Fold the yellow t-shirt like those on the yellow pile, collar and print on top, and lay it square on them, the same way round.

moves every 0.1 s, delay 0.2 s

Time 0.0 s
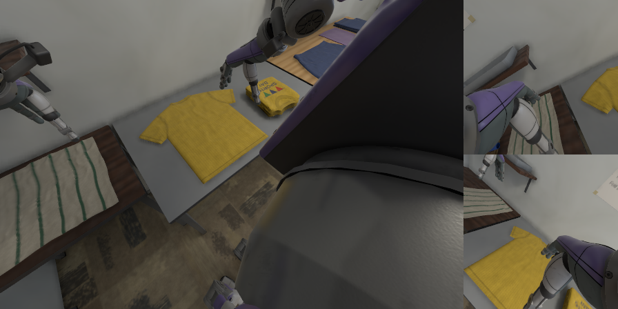C558 R507569343500600500421500562096t515488623i521606624m504606625r487607622e574471301 L401569312500600500579500438096t515512623i521394624m504394625r487393622e406538224 E448557

hold
E509497
E533489
E566478
E598468
E621460
E631457
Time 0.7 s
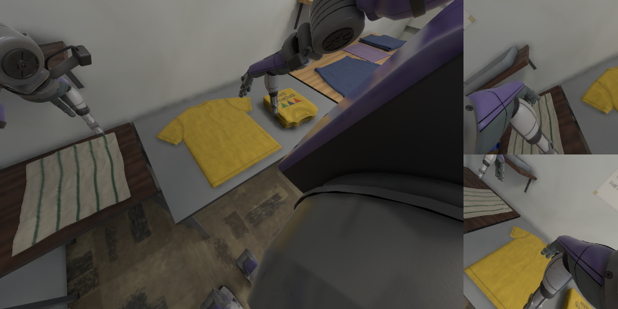C553 R532571338500600500437500578096t515488623i521606624m504606625r487607622e588472282 L422571332500600500563500422096t515512623i521394624m504394625r487393622e407540245 E461553

E626458
E605465
E572476
hold
hold
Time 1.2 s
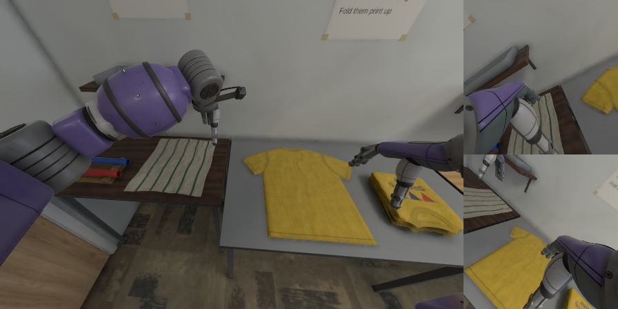C541 R589575298500600500494500600096t515488623i521606624m504606625r487607622e602477220 L497575357500600500506500400096t515512623i521394624m504394625r487393622e433544295 E497541

hold
hold
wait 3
B500499500
B502496498
B504492496
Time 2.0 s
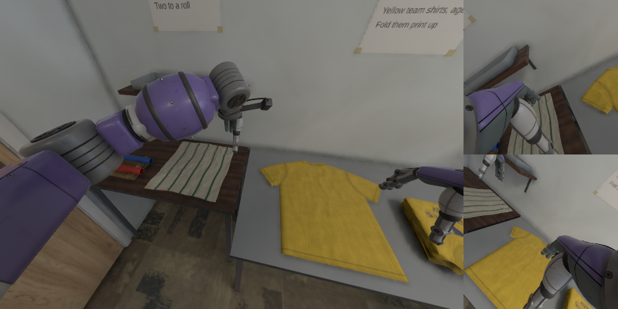C540 R593576292500600500500500600096t515488623i521606624m504606625r487607622e602477214 L504576357500600500500500400096t515512623i521394624m504394625r487393622e438544299 E500540

B505487494
B507482492
B509478490
B510475489
B512472488
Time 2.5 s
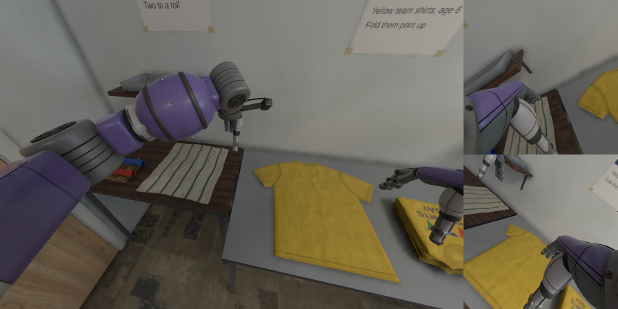C540 R593576292500600500500500600096t515488623i521606624m504606625r487607622e602477214 L504576357500600500500500400096t515512623i521394624m504394625r487393622e437544299 E500540

B513469486
B513467485
B514465484
B515464484
B515463484
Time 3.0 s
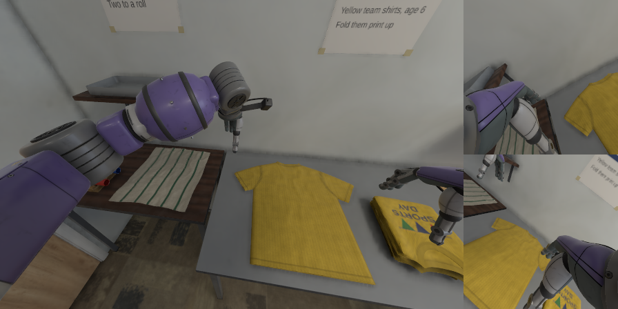C540 R593576292500600500500500600096t515488623i521606624m504606625r487607622e601477214 L504576357500600500500500400096t515512623i521394624m504394625r487393622e437544299 E500540

B515463483
B515463483
B515464484
B514464484
B513467485
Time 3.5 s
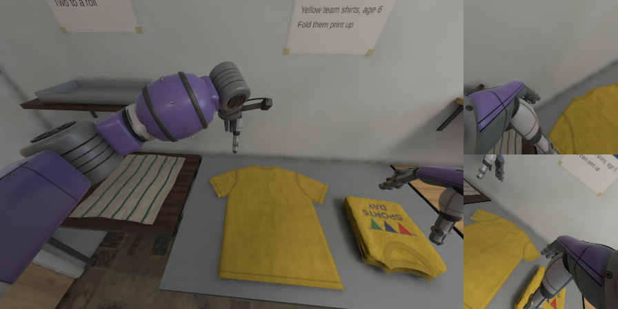C540 R593576292500600500500500600096t515488623i521606624m504606625r487607622e601477214 L504576357500600500500500400096t515512623i521394624m504394625r487393622e437544299 E500540

B512469486
B511472488
B510476489
B509480491
B507483492
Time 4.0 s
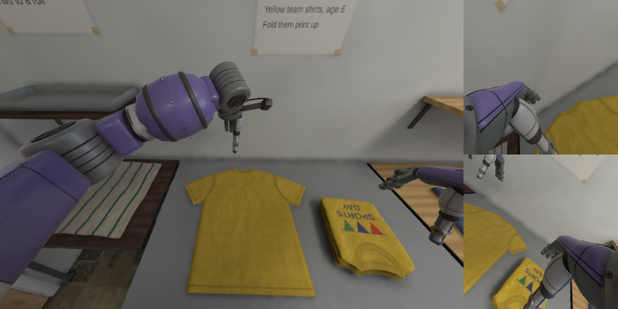C540 R593576292500600500500500600096t515488623i521606624m504606625r487607622e601477214 L504576357500600500500500400096t515512623i521394624m504394625r487393622e437544299 E500540

B506486494
B504491496
B502496498
hold
hold
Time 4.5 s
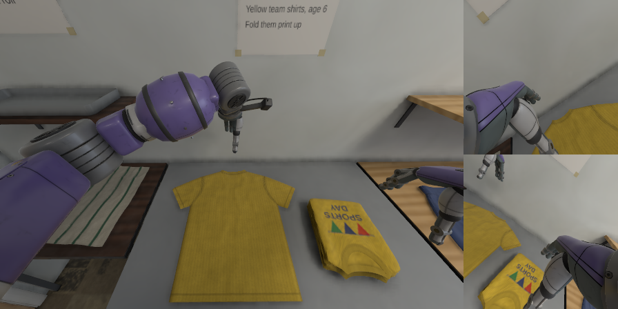C540 R593576292500600500500500600096t515488623i521606624m504606625r487607622e601477214 L504576357500600500500500400096t515512623i521394624m504394625r487393622e437544299 E500540

hold
hold
R497503501500499500500t500503501i500497501m500497500r500497500 L498501500500501500500t500497501i500503501m500503500r500503500
R492506502500498500500t500508501i500492501m500491500r500491500 L495502500500502500500t500492501i500508501m500509500r500509500
R488510504500497500500t500512501i500489501m500488500r500488500 L493504500500504500500t500488501i500511501m500512500r500512500
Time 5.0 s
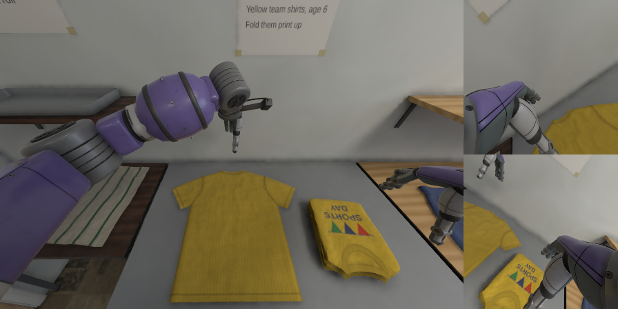C540 R593576292500600500499500600096t515488623i521605624m504606625r487606622e602478214 L504576357500600500500500400096t515512623i521395624m504394625r487394622e437545299 E500540

R486512505500496500500t500512500i500488500m500488500r500488500 L491505500500505500500t500488500i500512500m500512500r500512500
R483515506500495500500t500511500i500489500m500488500r500488500 L489507500500506500500t500489500i500511500m500512500r500512500
R479517506500495500500t500512500i500489500m500488500r500488500 L486508500500507500500t500488500i500511500m500512500r500512500
R475520507500494500500t500514500i500488500m500488500r500488500 L484508500500508500500t500486500i500512500m500512500r500512500
R471523508500492500500t500512500i500489500m500488500r500488500 L482509501500509500500t500488500i500511500m500512500r500512500
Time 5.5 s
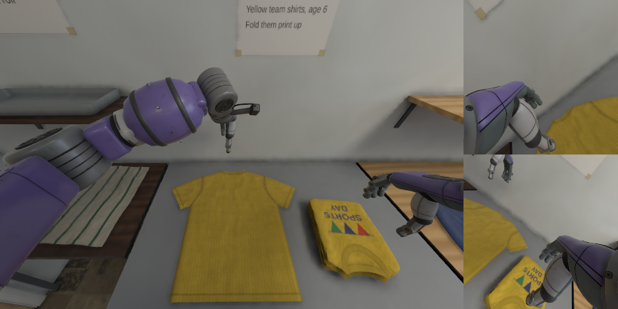C540 R585582295500600500493500600070t515504624i521589626m504589625r488589622e612489215 L499578357500600500491500400070t515496624i521411626m504411625r488411622e432546297 E500540

R470525509500492500500t500503500i500499500m500499500r500495500 L481511501500509500500t500497500i500501500m500501500r500505500
R470524509500492500500t501515498i500492499m500496499r500495500 L481511500500509500500t501485498i500508499m500504499r500505500
R468523507500491500500t500501500i500496500m500496500 L481511500499510500500t500499500i500504500m500504500
R468520505501491500500t500502500m500495500 L482510500499510500500t500498500m500505500
R473517504501493501500t500507499i500495500m500497500 L484510500500508500500t500493499i500505500m500503500
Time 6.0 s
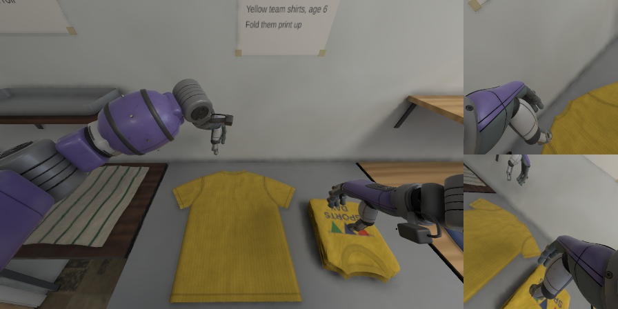C540 R570595299500600499478501598041t515521624i521576625m504578625r488576622e624513227 L489584357500600500474500403041t516479624i521424625m504422625r488424622e421550293 E500540

R478514502500494501500t500499500i501500500 L487508500500507500500t500501500i501500500
R479512502500494500500i500501500 L488507500500506500500i500499500
R474514502500493500500 L486509500500507500500
R468516502500492500500 L484512500500509499500e486501491
R465514501500490500500 L482512500500510499500
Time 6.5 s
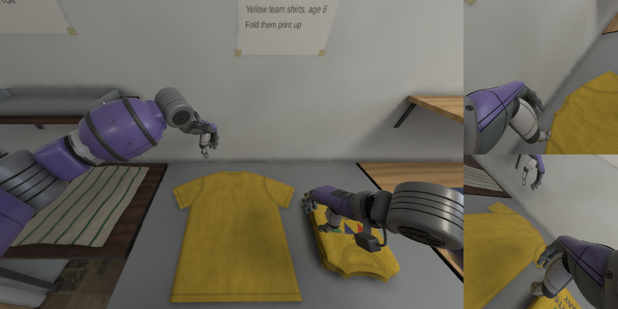C540 R556604301500600500465500594038t515521624i521574625m504574625r488575622e624556231 L481589357500600500460500408038t515479624i521426625m504426625r488425622e414552288 E500540

R465512499500490500500 L482512500500510500500
R464511497500490500500 L483513500500510500500
R465509496500490500500 L484513500500509500500
R464508495500489500500 L483514500500510500500
R465507493500489500500 L484514500499510500500
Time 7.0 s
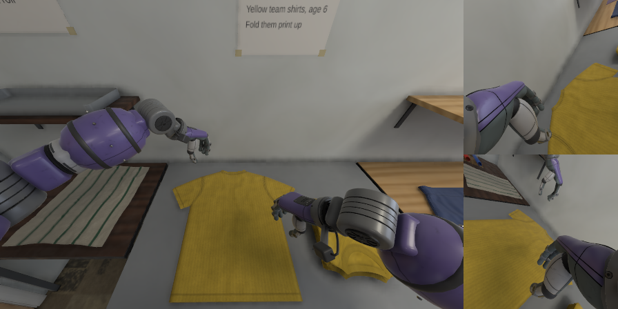C540 R535611300500600500447500585039t515520624i521574625m504574625r488575622e610581242 L471596357500600500442500419039t515480624i521426625m504426625r488425622e406554282 E500540

R464507492500489501500 L484514500500509500500
R465506491500489501500 L485515500500509500500
R465505490500489500500 L486516500500510500500
R466505490500488500500 L486515500500510500500
R465505488500488500500 L486517500500510500500
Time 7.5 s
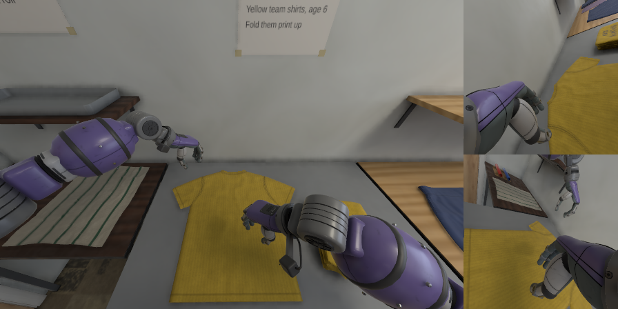C540 R517615296500600500432500573039t515520624i521574625m504574625r488575622e599590248 L463603357500600500429500429039t515480624i521426625m504426625r488425622e404557280 E500540

R465506487500488501500 L486517500500509500500
R467506487500488501500 L488517500500509500500
R468507486500487500500 L488518500500510500500
R469508486500487500500 L488519500500510500500
R470509485500488500500 L489519500500509500500
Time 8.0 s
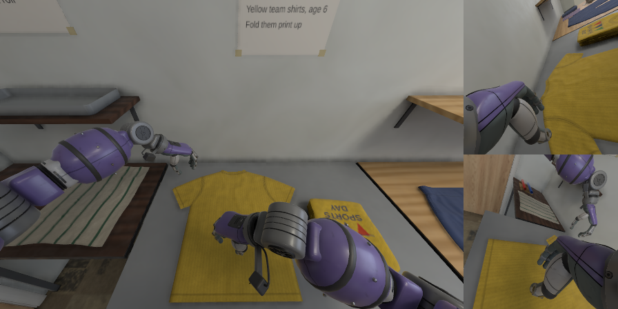C540 R496618289500600500415500553039t515520624i521574625m504574625r488575622e583598256 L455614357500600500416500445039t515480624i521426625m504426625r488425622e404561278 E500540

R471511484500488501500 L489519500500509501500
R473513485500488501500 L489519500500509501500
R475515484500487500500 L490519500500509500500
R476516484500487500500 L490520500500509500500
R477517485500487501500 L490520500500509500500
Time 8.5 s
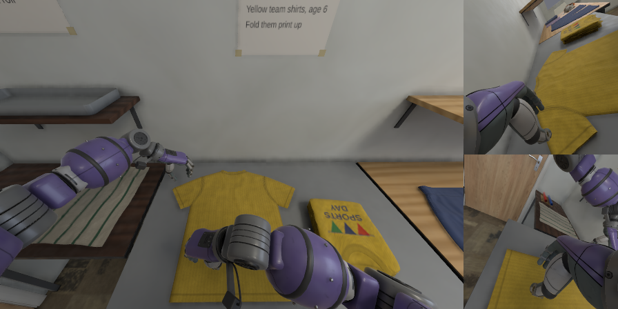C540 R481625280500600500405500531039t515520624i521574625m504574625r488575622e572601258 L449624357500600500408500461039t515480624i521426625m504426625r488425622e409565280 E500540

R479518485500488501500 L491519500500509500500
R481517486500489500500 L492517500500508500500
R484515487500490500500 L493515500500507501500
R486513489500491500500 L493514501500506501500
R489511492500493501500 L495511501500505500500
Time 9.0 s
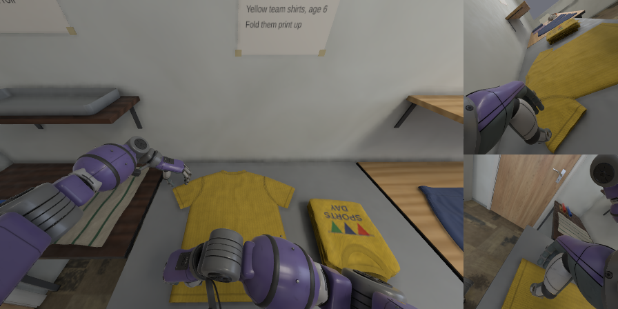C540 R470634272500600500400500509039t515520624i521574625m504574625r488575622e564603259 L444634357500600499403500476039t515480624i521426625m504426625r488425622e417568284 E500540

R492509493500495501500 L496509500500504500500
R494507495500497500500 L497506500501503501500
R496504496500498500500 L498503500
L499501500500500500500
hold
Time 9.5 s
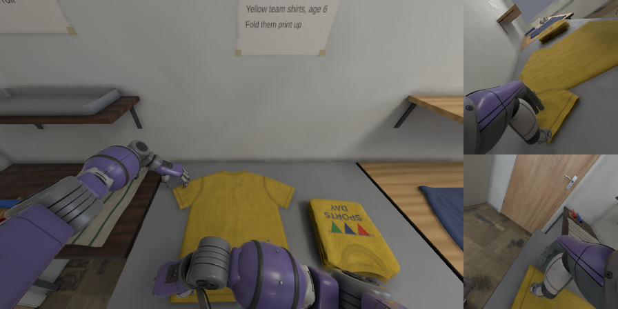C540 R465639269500600500400500500039t515520624i521574625m504574625r488575622e561604259 L442639357500600500402500483039t515480624i521426625m504426625r488425622e423568287 E500540

hold
R500501501t500501500i500498500m500499500r500498500 L501501501
R500503501t500503500r500497500 L502502501
R500504501t501512498i500493499m500497500 L502503502
R500504500t500501500i500499500m500500501 L502504502
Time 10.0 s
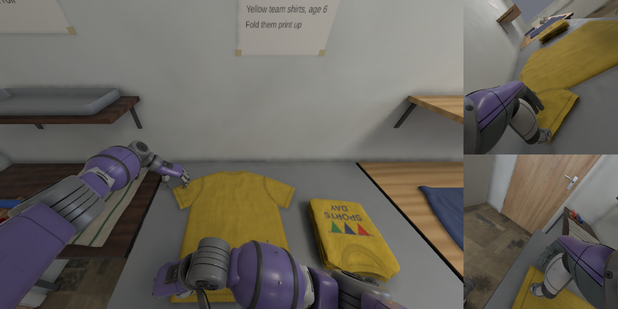C540 R465639269500600500400500500038t515520624i521573625m504573625r488574622e561604259 L442639357500600500402500482039t515480624i521426625m504426625r488425622e424568288 E500540

R501505500t500509499i500494499m500497500 L502505502
R501505500t499495501i500502500m500499500 L501506501
R500505500m500499500 L502505500e519495508
R500505500 L501504499e517495507
R500505500 Le509497504
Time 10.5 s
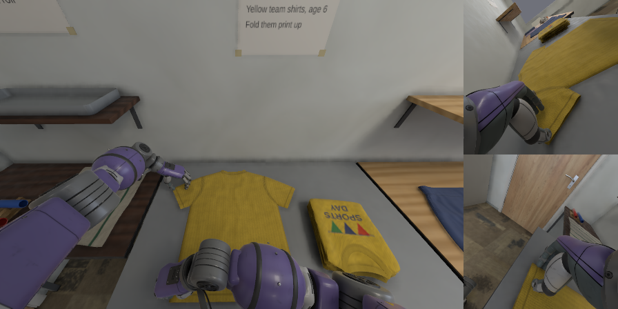C540 R465642269500600500400500500029t515526624i521569625m504571625r488572622e562604258 L443642358500600500402500482039t515480624i521426625m504426625r488425622e430567291 E500540

R500505500
hold
R500501500
hold
hold
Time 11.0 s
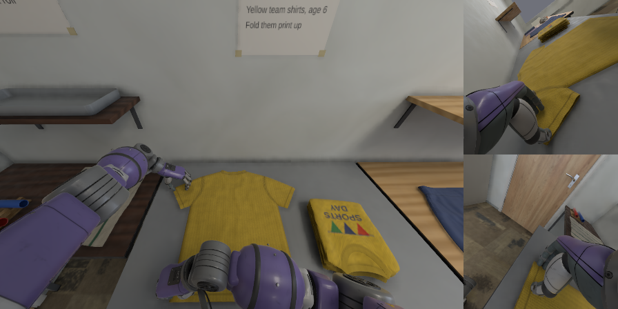C540 R465644269500600500400500500034t515522624i521571625m504571625r488572622e562604257 L443643358500600500402500482039t515480624i521426625m504426625r488425622e434566292 E500540

L499501501500496500500e477509489
L499501502500492500500e465513482
R499501500 L499503500499490500500
L500502501500490500500
L501503500
R500501500 L500504499500498499500
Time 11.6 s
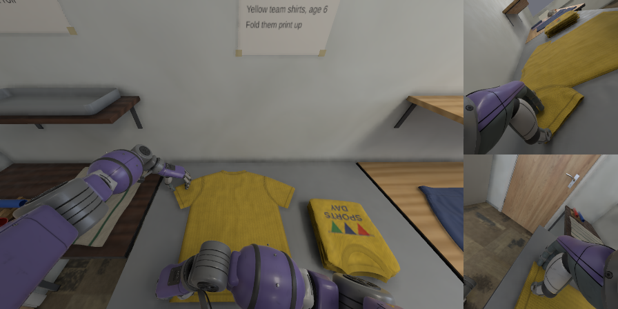C540 R465644269500600500400500501034t515522624i521571625m504571625r488572622e562604257 L443643358499600500405499469039t515480624i521426625m504426625r488425622e423570286 E500540

R500502500 L500503500
hold
L500502500
Lm500499501
hold
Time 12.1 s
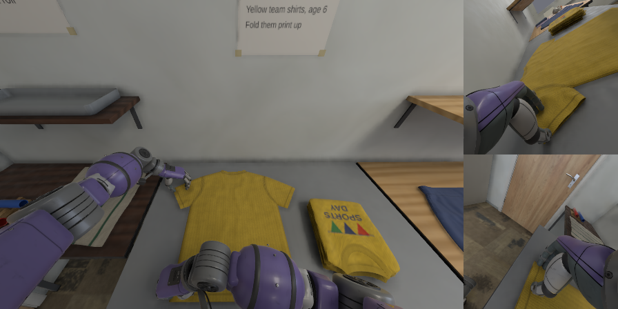C540 R465644269500600500400500500034t515522624i521571625m504571625r488572622e562604257 L443644358500600500405500467039t515481624i521426625m504426625r488425622e423570286 E500540

hold
R501502500t501504501i500497501m500495500r500495500 L501503501t500496500i500504500m500504500r500505500
R502502500t500505500i500496500 L502503501i500505500m500505500
R503502500i500496500m500495500r500495500 L503503501t500496500i500505500m500505500r500505500
R503503501t501506500i500494500m500495500r500495500 L503504501t500496500i500505500m500505500r500505500
R503503501m500495500r500495500 L502503500i500505500m500505500r500505500
R504503500t501505500i500495500m500495500r500495500 L502503500t500496500i500505500m500504500r500505500
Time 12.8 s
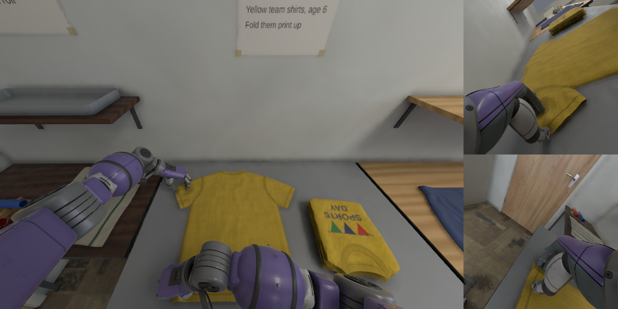C540 R466644269500600500400500500026t514526624i521567625m504566625r488567622e562604257 L444644359500600500405500467032t515478624i521431625m504432625r488430622e425570287 E500540

R504503500t500505500i500494500m500494500r500495500 L502504501t500496500i500505500m500505500r500505500
R503503500t500505500i500494500m500494500r500495500 L502504501t500496500i500505500m500504500r500505500
R503503501t501505500i500494500m500494500r500494500 L503503500t500496500i500505500m500504500r500505500
R503503501t501505500i500494500m500494500r500494500 L503504500t500495500i500505500m500504500r500505500
R503503501t501505500i500494500m500494500r500494500 L502504500t500495500i500505500m500504500r500505500
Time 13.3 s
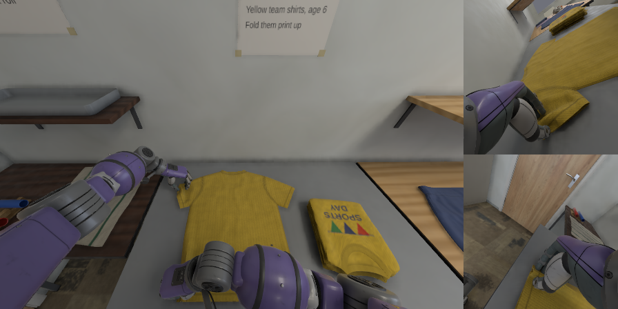C540 R468644269500600500400500500011t514532625i521558626m504557626r488559622e564604257 L446644360500600500405500467020t515474624i521439625m504439625r488438622e425570287 E500540

Rt500506500i500494500m500494500r500494500 L502504500t500495500i500505500m500504500r500505500
Rt500506500i500493499m500494500r500494500 L502504500t500495500i500505500m500504500r500505500
R501503500t500507499i500493498m500494499r500495500 Lt500495500i500506500m500504500r500505500
Rt502518494i499489496m500493497 Lt500494500i500506500m500504501r500506500
Rt504533486i498481492m501489494 Lt500494500i500506499m500504500r500506500
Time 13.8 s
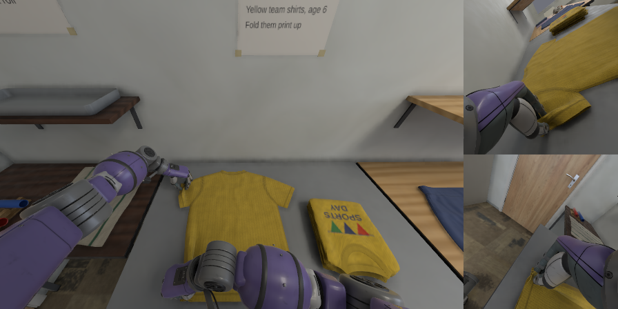C540 R468644269500600500400500500002t515535626i521552626m504551627r487550622e565604257 L447644360500600500405500467009t515469624i521445626m504444625r488445622e426570288 E500540

Rt506543477i497474487m502486492 Lt500493500i500505498m500505500
Lt500497500m500506500
Rm502485492 Lt500495499i500501500m500504500
Rt506543477i497475487 Lt502480493i499510496m500504497
Lt504466485i497518492m501507494
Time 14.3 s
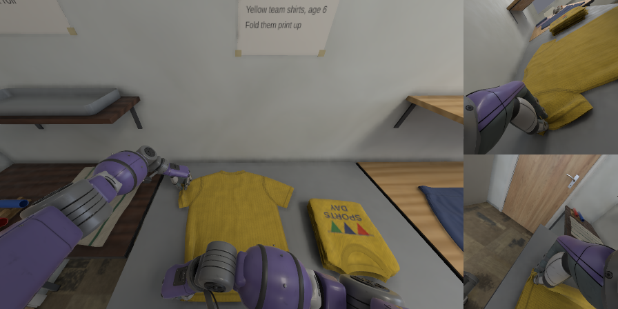C540 R468644269500600500400500500000t514536625i521550626m502550627r487548622e565604257 L447644360500600500405500467001t515466626i521450625m504449626r488452622e426570288 E500540

L499504499t506457478i496524488m501511493
Rm501484491 Lt506459478
hold
hold
hold
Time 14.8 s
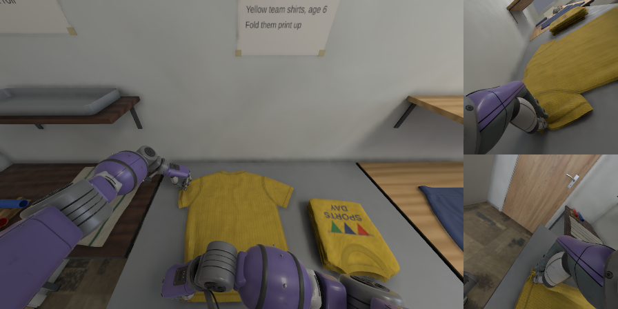C540 R469644269499600501400499500000t515536625i522550626m503551627r487547622e565604257 L447644360500600500405500467000t514462625i522451625m504450625r488453622e426570288 E500540

hold
R501503501499500500500t506544476 L500501499
R501502501 L500497499500500501500
R502501501500500501500 L500492500
R502499500500500503500 L501487500
R502497500500500503500 L504484500500500501500
R502496500500500503500 L506483500
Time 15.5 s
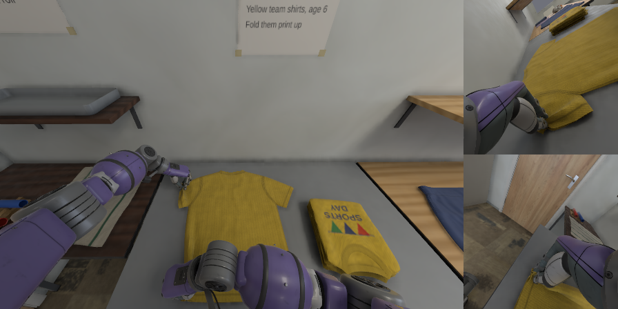C540 R469644269498600500400498500000t515536625i522550626m503551627r487547622e567604256 L447642359499600500405499467000t514462625i522451625m504450625r488453622e422570286 E500540

R502495500500500504500 L507483501499500501500
R503496500500500503500 L508483500
R504496500500500503500 L510484500499500501500
R504495500500500503500 L511484500
R504495500500500503500 L512484500500500501500
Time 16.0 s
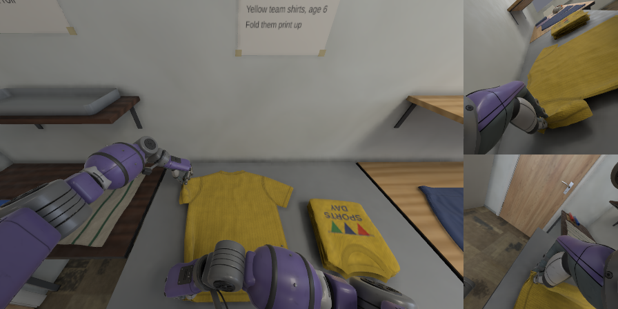C540 R470642269492600500400492500000t515536625i522550626m503551627r487547622e569603255 L451633360498600499406497467000t514462625i522451625m504450625r488453622e418567285 E500540

R504496500500500504500 L513486500
R505496500500500504500 L515487500499500501500e500492504
R506496500499500503500 L517487500e501491505
R506497500499500503500 L517488500
R506497500500500503500 L518489500500500501500
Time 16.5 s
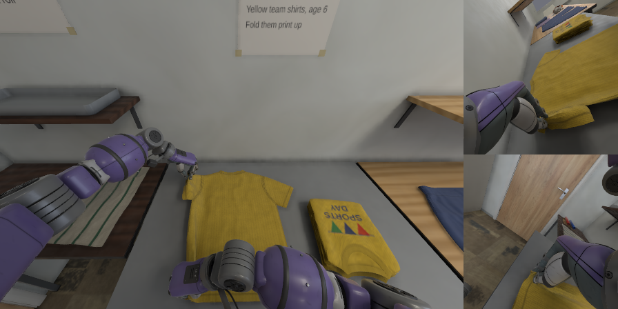C540 R472639269485599500401485500000t515536625i522550626m503551627r487547622e575602254 L458624360495600498406495467000t514462625i522451625m504450625r488453622e417563286 E500540

R505497499500500503500 L519490500
R506497500500500503500 L519491500500500501500
R507497500500500503500 L520493500499500501500
R506497500500500503500 L521494500
R506498500500500503500 L519495500500500501500
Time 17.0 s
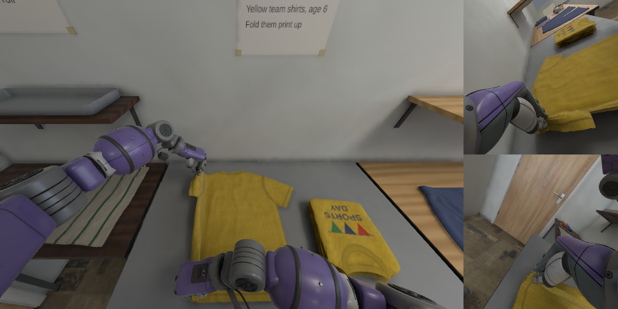C540 R475637269480598500402480500000t515536625i522550626m503551627r487547622e581601252 L468618360494600498406493467000t514462625i522451625m504450625r488453622e420561289 E500540

R506499500500500503500 L517496500
R504499500500500502500 L514498500500500501500
R503499500500500502500 L510499500
hold
L501500500
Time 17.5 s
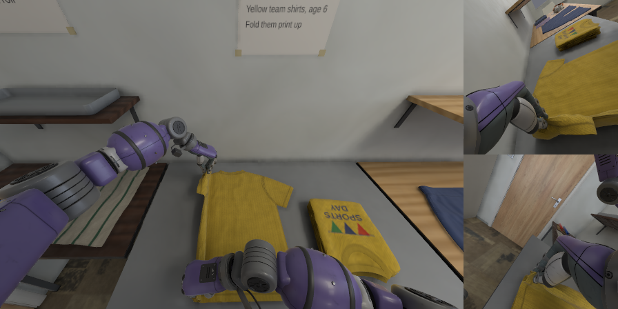C540 R478636269475597500403475500000t515537625i522550626m503551627r487547622e584599251 L477616359492600497406492467000t514462625i522451625m504450625r488453622e424560291 E500540

hold
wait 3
R501500500 L503500500
R502500500500500501500 L507500500
R503499500500500502500 L512500500499500501500
R505499500500500502500 L514500500
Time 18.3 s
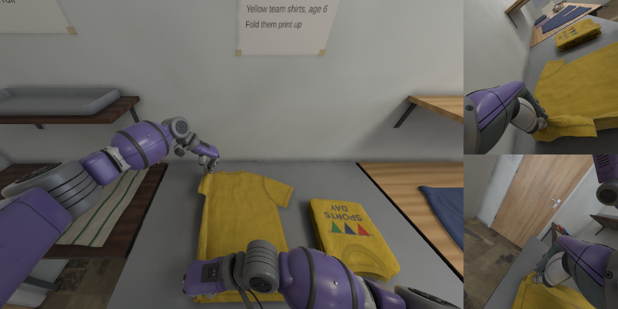C540 R479636269474597500403474500000t515537625i522550626m503551627r487547622e586599251 L479616359492600497406491467000t514462625i522451625m504450625r488453622e425560292 E500540

R506500500500500502500 L517501500500500501500
R506500500500500503500 L518502501500500501500
R506500500500500503500 L519502500
R506500500500500503500 L519504500500500501500
R505501500500500503500 L518506500e514499504
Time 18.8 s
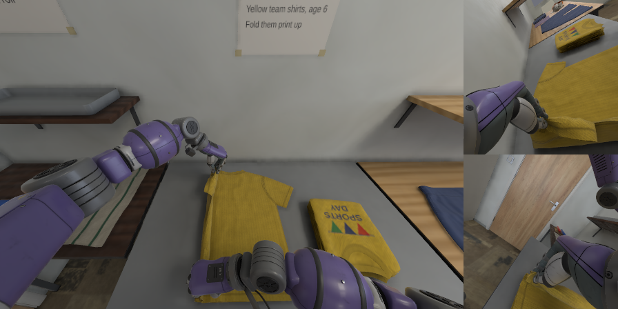C540 R481636269469595500405469500000t515537625i522550626m503551627r487547622e590597249 L488617360490599496406490467000t514462625i522451625m504450625r488453622e432560294 E500540

R506501500500500503500 L518506500500500501500e515498504
R506501500500500503500 L517506500500500501500
R505502500500500503500 L516508500500500501500
R504502500500500503500 L515510500500500501500
R504502500500500503500 L514510500
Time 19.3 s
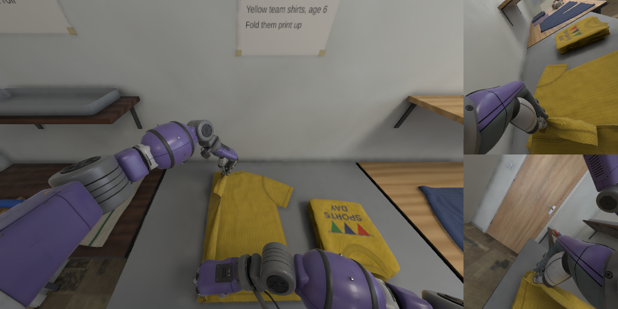C540 R484636269464593500407464500000t515537625i522550626m503551627r487547622e594594248 L498620360488599496406488468000t514462625i522451625m504450625r488453622e440561296 E500540

R504502500500500503500 L513511500500500501500
R504503500499500503500 L512512500
R504503500499500503500 L511513500499500501500
R504503500500500503500 L510513500499500501500
R503503500500500503500 L509514500500500501500
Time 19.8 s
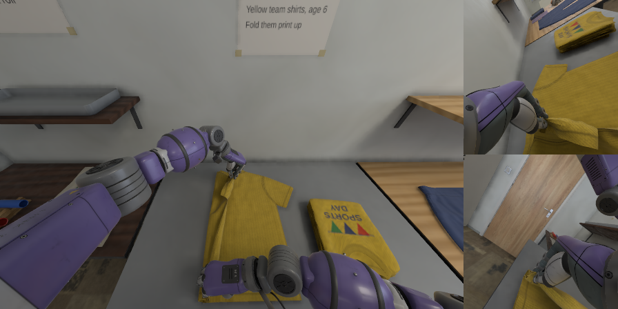C540 R486637269459591500409459500000t515537625i522551626m503551627r487547622e597592248 L505626360487599495406486468000t514462625i522451625m504450625r488453622e450563296 E500540

R502503500500500503500 L507514500500500501500
R502504500500500503500 L506515500500500501500
R502504500500500503500 L505515500500500501500
R502504500500500503500 L504514501500500501500
R501503500500500503500 L503512501500500501500
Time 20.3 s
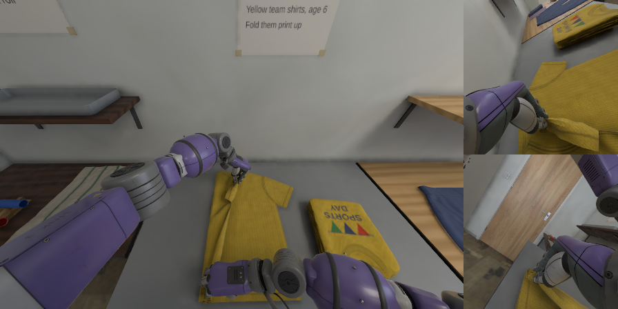C540 R487639269453589500411453500000t515537625i522551626m503551627r487547622e599591248 L509634359485599494407484468000t514462625i522451625m504450625r488453622e459565295 E500540

R500502500 L501510500
R500502500500500501500 L500507499
hold
L500501500
hold
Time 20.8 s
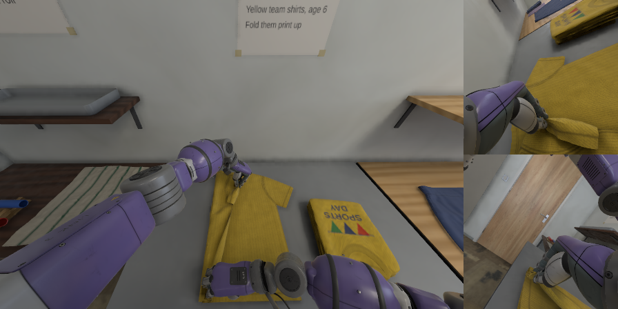C540 R488640269450587500413450500000t515537625i522551626m503551627r487547622e599591247 L510640359484599494407483468000t514462625i522451625m504450625r488453622e465566294 E500540

hold
L500498500
L499496500
L497493501
L496491501
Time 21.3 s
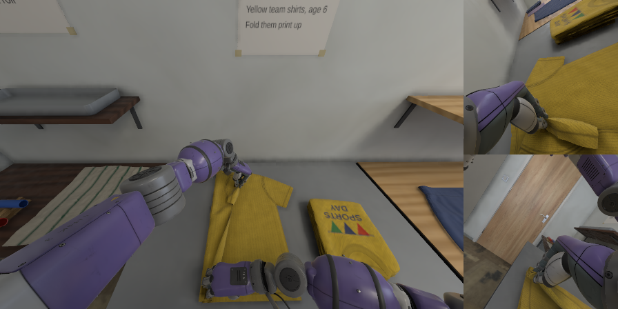C540 R488640269450587500413450500000t515537625i522551626m503551627r487547622e599591247 L510639359484599494407483468000t514462625i522451625m504450625r488453622e464566294 E500540

L495489500
L493488499
L491488499
L489488499
L488488499
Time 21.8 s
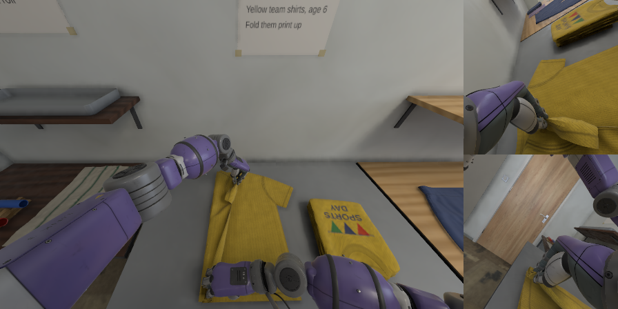C540 R488640269450587500413450500000t515537625i522551626m503551627r487547622e599591247 L506633359484599495407483468000t514462625i522451625m504450625r488453622e455565295 E500540

L487490500e483493502
L488493500e486494502
L490496500
L495503499
L499509499
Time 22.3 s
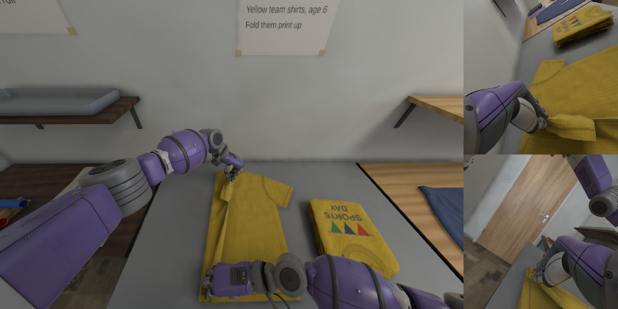C540 R488640269450587500413450500000t515537625i522551626m503551627r487547622e599591247 L500628359484599494407483468000t514462625i522451625m504450625r488453622e447563296 E500540

L504513499
L506515500
L506515500
L505515499
L505513499
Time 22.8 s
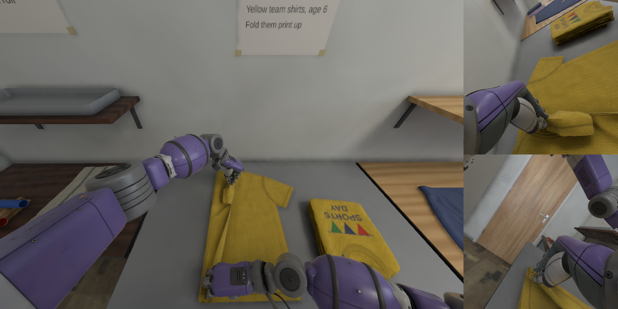C540 R487640269450587500413450500000t515537625i522551626m503551627r487547622e599591247 L501635359484599494407483468000t514462625i522451625m504450625r488453622e450566295 E500540

L504511500
L503508500
L501506500
hold
hold
